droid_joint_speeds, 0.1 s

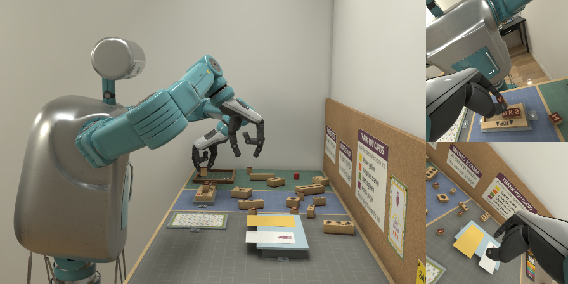R joints 138 65 -91 127 84 -97 75, 464 -283 1065, -1 0 -100, 96 -27 0, 17, tips 15 24 124, 16 69 126, 6 44 74. L joints 111 13 -92 84 133 -110 -90, 407 79 951, -3 25 -97, 99 13 0, 7, tips 15 -31 124, 15 -61 126, 7 -45 63. Torso joints 192. Base. Camera 183 -1416 1276, 17 97 -16, 99 -17 0

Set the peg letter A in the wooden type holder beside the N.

[0.00, -0.02, 0.00, -0.03, 0.00, 0.00, -0.01, 0.82, 0.000, 0.000, 0.000, 0.000, 0.000, 0.000, 0.000, 0.000, 0.000, 0.16, -0.60, -0.48, -0.21, -0.18, 0.01, -1.01, 1.00, 0.000, 0.000, 0.000, 0.000, 0.000, 0.000, 0.000, 0.000, 0.000, -0.004, 0.000, 0.000, 0.00]
